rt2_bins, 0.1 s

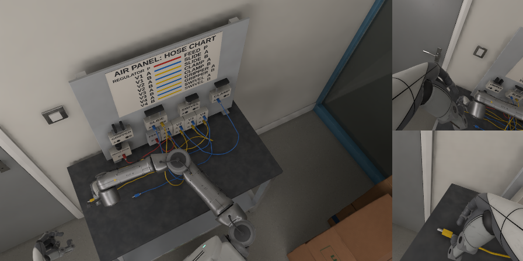R 704 126 32, 8 33 -94, 96 -29 -2, 12, tips 16 30 122, 18 71 123, 7 47 80, -11 43 71. L 463 279 448, 15 -80 -59, -97 -24 8, 13, tips 16 -30 122, 18 -72 123, 7 -47 80, -11 -43 71. Base. Camera 10 137 1598, 36 -35 -87, -67 -75 2

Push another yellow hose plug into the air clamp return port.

0 128 129 126 128 128 128 224 128 128 128 128 128 128 128 128 128 128 128 128 128 128 128 128 128 128 223 128 128 128 128 128 128 128 128 128 128 128 128 128 128 128
